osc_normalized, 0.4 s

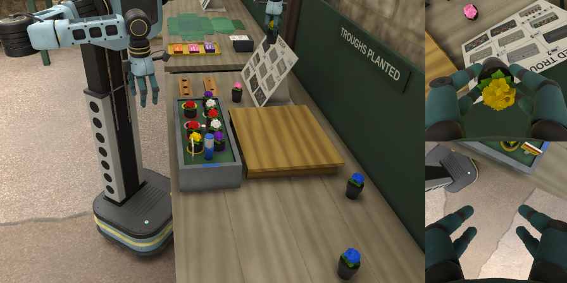R 367 -297 326, 0 0 -100, 87 -48 0, 62, tips 18 -39 131, 19 39 131, -19 39 131, -19 -39 131. L 476 437 347, -3 12 -99, -20 97 13, 35, tips 19 25 131, 19 -26 131, -19 -27 131, -19 26 131. Base. Camera 1039 -1033 862, -40 70 -59, 86 51 2

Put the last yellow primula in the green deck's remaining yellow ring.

[-0.022, -0.003, 0.006, 0.000, 0.000, 0.000, -0.11, 0.000, 0.000, 0.000, 0.000, 0.000, 0.000, 0.000, 0.000, 0.000, 0.000, 0.000, 0.000, -0.022, -0.003, 0.011, 0.000, 0.000, 0.000, 0.64, 0.000, 0.000, 0.000, 0.000, 0.000, 0.000, 0.000, 0.000, 0.000, 0.000, 0.000, 0.000, 0.000, 0.000, 0.000]
